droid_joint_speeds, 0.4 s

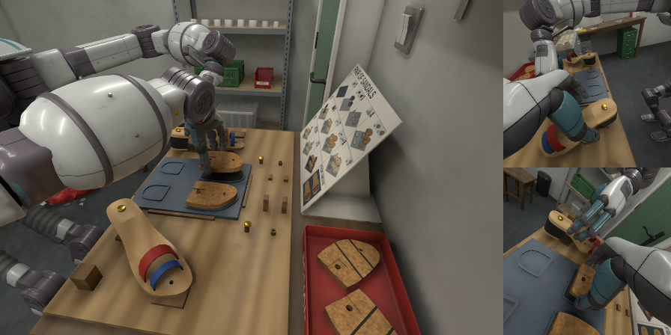R joints 133 24 -92 93 110 -56 -28, 729 138 74, 7 0 -100, -3 100 0, 76, tips 21 7 154, 30 103 155, 6 105 154. L joints 140 68 -99 104 135 -74 -38, 623 267 103, -32 -12 -94, -25 97 -4, 83, tips 21 -6 153, 30 -110 155, 6 -110 155. Torso joints 283. Base. Camera 949 -414 463, -15 79 -59, 98 19 0

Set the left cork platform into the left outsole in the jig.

[-0.01, 0.00, 0.00, 0.00, 0.00, 0.00, -0.01, 0.48, 0.000, 0.000, 0.000, 0.000, 0.000, 0.000, 0.000, 0.000, 0.000, 0.00, 0.00, 0.00, 0.00, 0.00, 0.00, 0.00, 0.30, 0.000, 0.000, 0.000, 0.000, 0.000, 0.000, 0.000, 0.000, 0.000, 0.000, 0.000, 0.000, 0.000]
